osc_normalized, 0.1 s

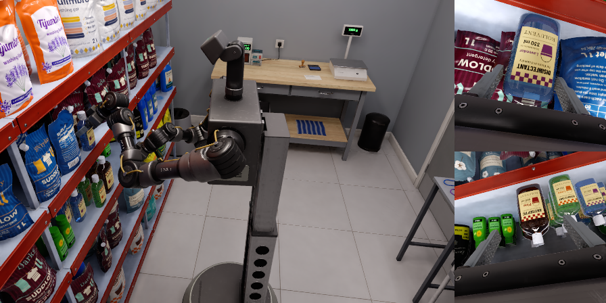R 521 -186 194, 71 -6 -70, 9 100 0, 107. L 664 -88 429, 76 -6 -65, 7 100 -1, 87. Base. Camera 79 1101 1154, -1 -83 -56, -100 -1 4

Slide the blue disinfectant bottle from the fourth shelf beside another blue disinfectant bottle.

[0.000, 0.000, 0.000, 0.000, 0.000, 0.000, -0.94, 0.000, 0.000, 0.000, 0.000, 0.000, 0.000, -0.15, 0.000, 0.000, 0.000]
